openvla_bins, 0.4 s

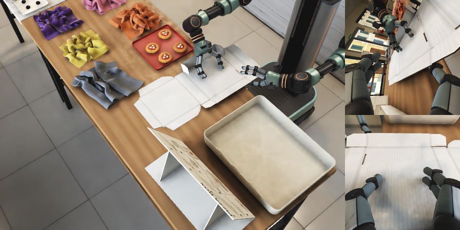R 187 -208 1727, 42 90 13, -82 43 -37, 89, tips 0 -54 146, 12 52 147, -12 52 147. L 333 -172 1644, -88 -17 45, 36 39 85, 99, tips 0 62 144, 12 -54 147, -12 -54 146. Base. Camera 2133, -3 -56 -82

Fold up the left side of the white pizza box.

128 128 128 128 128 128 183 128 128 128 128 128 128 128 128 128 109 106 128 139 122 116 170 128 125 128 128 128 128 128 128 128 128 128 128
